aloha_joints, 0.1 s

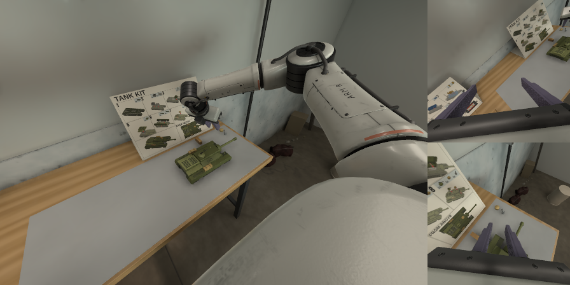R joints 106 38 -120 87 -110 84 113, 588 -369 123, 27 -52 -81, -89 -46 0, 36. L joints 62 76 -21 128 -94 85 10, 466 295 351, 71 -23 -66, -50 -83 -25, 128. Torso joints 378. Base. Camera 138 -49 512, 61 -43 -67, -58 -81 0
[1.090, 1.319, -0.372, 2.228, -1.647, 1.489, 0.173, 1.00, 1.857, 0.663, -2.091, 1.519, -1.915, 1.467, 1.980, 0.28, 0.378, 0.000, 0.000, 0.000]

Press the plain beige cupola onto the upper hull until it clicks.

[1.090, 1.318, -0.373, 2.228, -1.648, 1.489, 0.174, 1.00, 1.852, 0.774, -2.110, 1.516, -1.991, 1.306, 1.756, 0.28, 0.378, 0.000, 0.000, 0.000]
